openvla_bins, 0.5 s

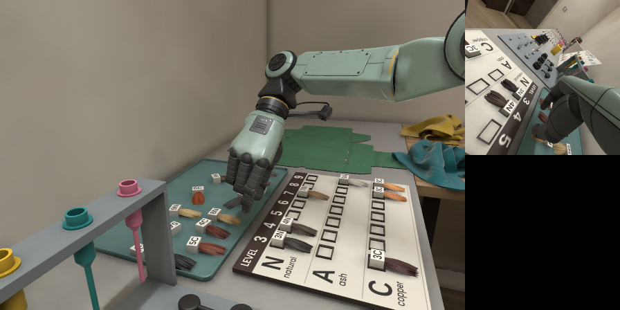R 39 84 622, -16 92 36, -42 26 -87, 22, tips 19 28 149, 20 85 150, 8 52 89, -13 48 80. Base. Camera 1149, -3 -95 -32

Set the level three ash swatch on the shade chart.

45 149 88 125 123 143 48 128 128 128 128 128 128 128 128 128 128 128 128 128 128 128
